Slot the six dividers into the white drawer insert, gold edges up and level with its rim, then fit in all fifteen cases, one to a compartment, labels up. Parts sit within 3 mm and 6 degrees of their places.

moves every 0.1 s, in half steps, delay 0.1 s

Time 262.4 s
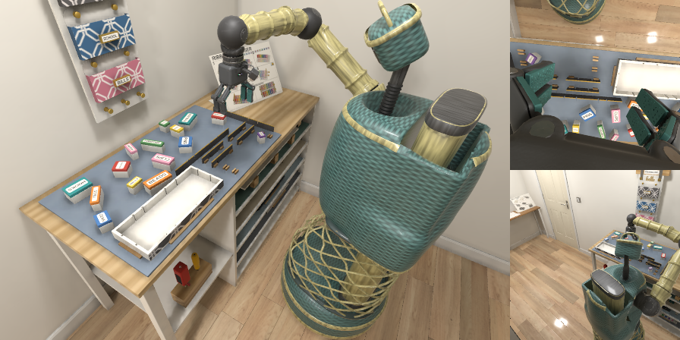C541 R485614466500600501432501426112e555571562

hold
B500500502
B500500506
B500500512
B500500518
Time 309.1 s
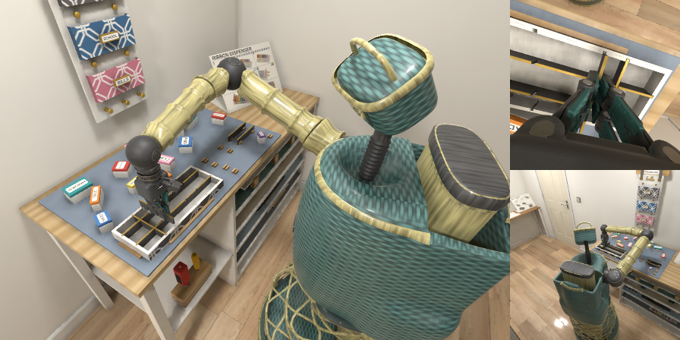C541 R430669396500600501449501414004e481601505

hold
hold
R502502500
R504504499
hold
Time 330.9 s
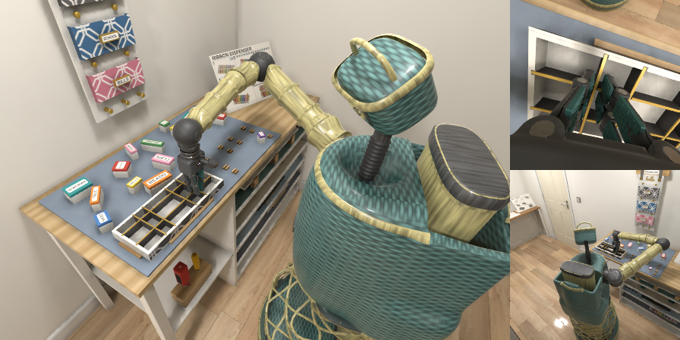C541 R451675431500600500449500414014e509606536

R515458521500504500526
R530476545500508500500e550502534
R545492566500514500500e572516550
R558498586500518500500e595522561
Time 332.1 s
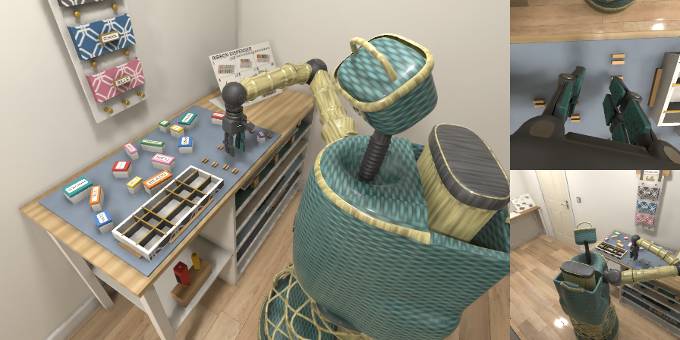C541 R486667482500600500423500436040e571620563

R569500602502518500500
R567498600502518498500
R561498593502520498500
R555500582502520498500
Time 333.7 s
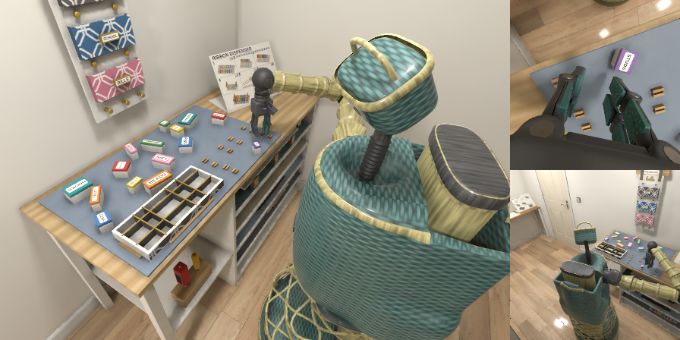C541 R510667512500600500408500460040e615646561

R490506461
R495506477
R498502490500498500500
R499498496
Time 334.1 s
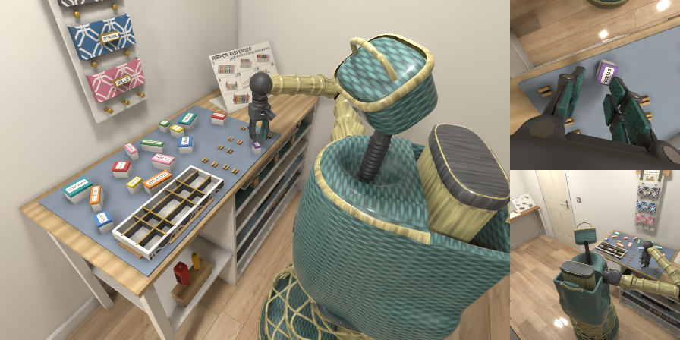C541 R508669505500600500408500460040e610641562

hold
hold
hold
R497504488
R495510479
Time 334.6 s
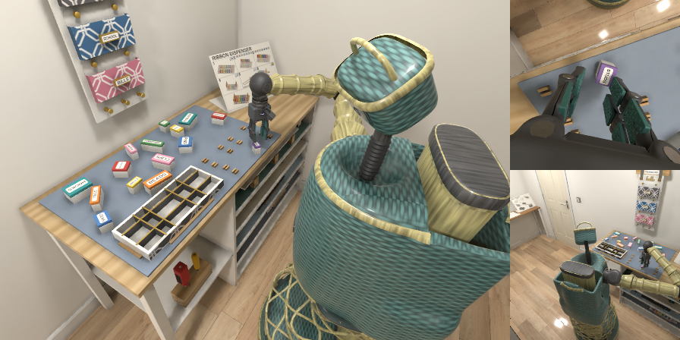C541 R508668505500600500409500459040e609641562

R493510477
R494508481
R497506486
R498506490
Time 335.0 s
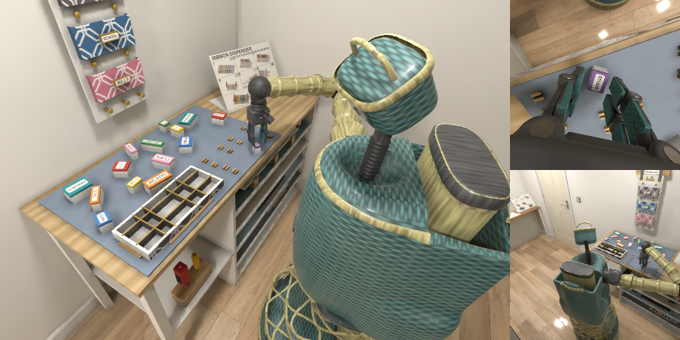C541 R507670501500600501409501459040e606639563

R499510494
R500516498
R500514500
R500508500
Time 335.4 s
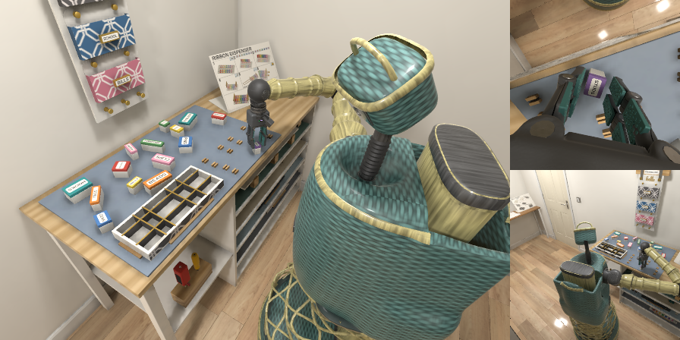C541 R506673500500600501409500459040e606639563

hold
hold
R500500498500500500484
hold
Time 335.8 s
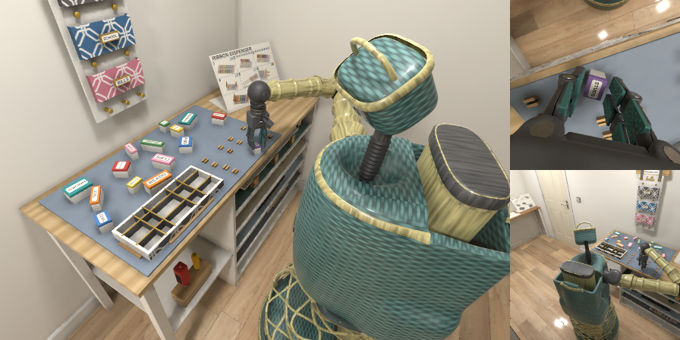C541 R506674500500600500409500459040e606640563

hold
R500500500
hold
R500500500500500500494
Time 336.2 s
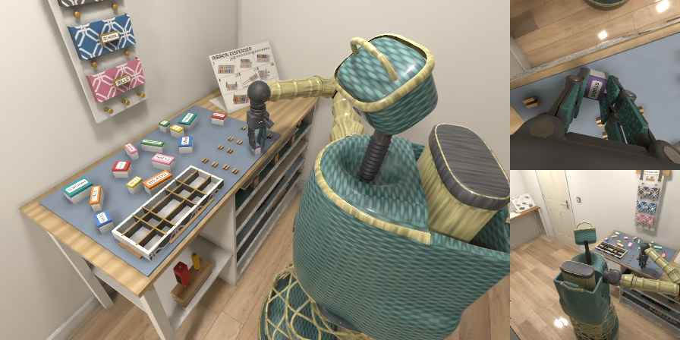C541 R506674500500600500409500459028e606640563

hold
hold
R500478498
R500456498
R497440497
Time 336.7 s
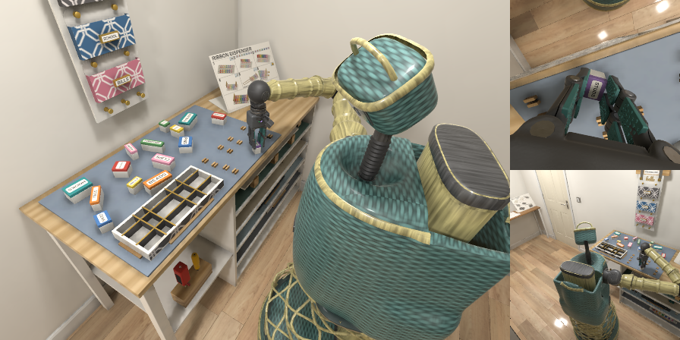C541 R506672500500600500409500459028e606639563

R492434493500502500500
R473448479500508500500
R453472461500514500500e429456505
R437490436500518498500
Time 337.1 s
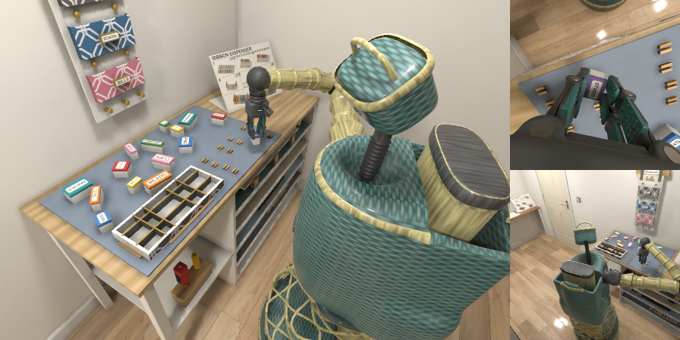C541 R504660498500600500408500462028e600633563

R431498417500522500500
R423498408500522502500
R416500408498522502500
R413500409498524500500e368440469
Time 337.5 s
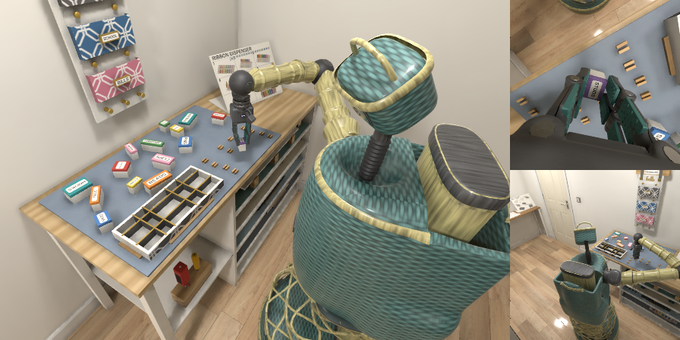C541 R488658481501600501403501477028e575618562

R413500410498524500500e371448463
R413500410498522502500e378450455
R415498410498522502500e384452447
R413498409498524502500e384458439
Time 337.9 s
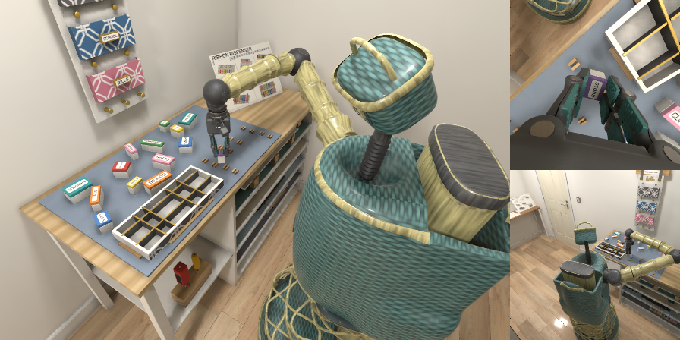C541 R469659462501600501400501494028e545606554

R413500409498524502500
R413500410498524502500
R413498412498524502500
R413500410500524502500e403476421
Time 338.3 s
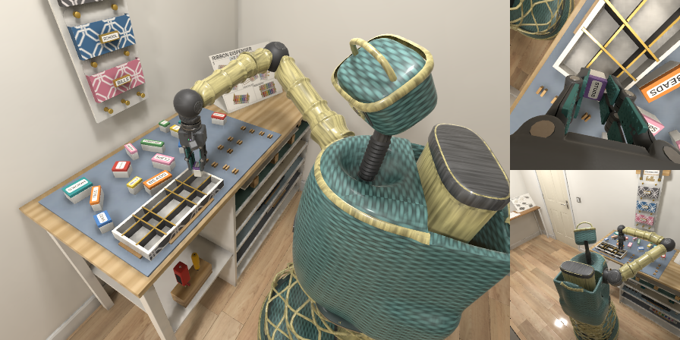C541 R452659444501600500401501510028e520596539

R413500410500522502500e406482418
R413500410498522502500e414484414
R416500414498524502500e422486413
R421500421500524502500e431490417
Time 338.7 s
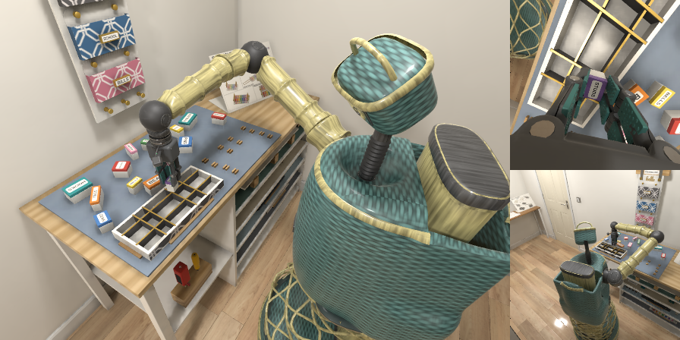C541 R433658425501600500404501527028e499592521

R430500431500522502500
R445506444498520502500
R459514460498518502500
R470522476500512502500
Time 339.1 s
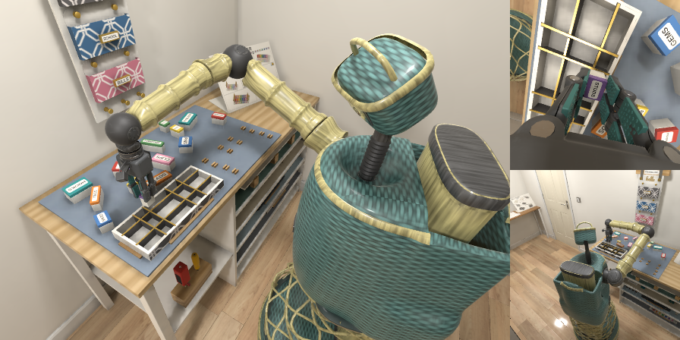C541 R415659407501600500411501545028e485590504

R482524485500506502500
R492518493500504502500
R500508500
hold
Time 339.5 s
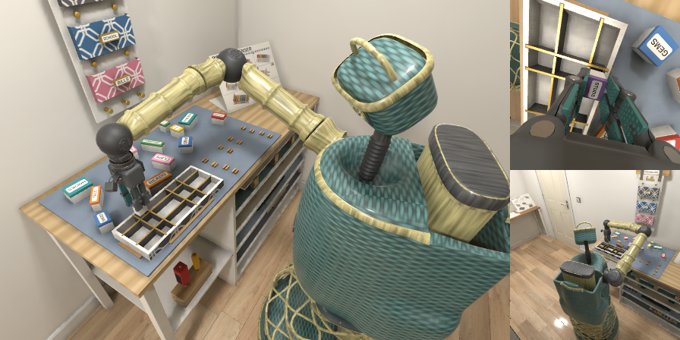C541 R411664403500600501414500551028e481592499

R500500500
hold
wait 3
R500500502
hold
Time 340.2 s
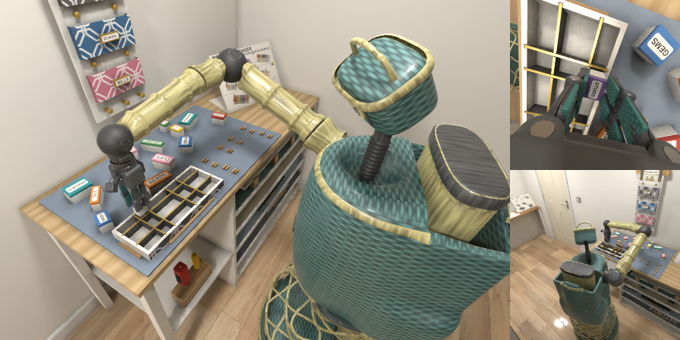C541 R411664403500600500414500551028e481592499

hold
hold
R500502498
R500506498500500502500
hold
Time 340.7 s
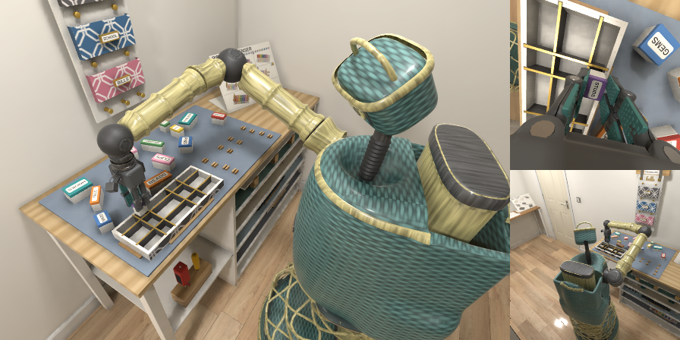C541 R411664403500600500414500551028e481592499

R502502498
R500504498
R500508500
R500516500
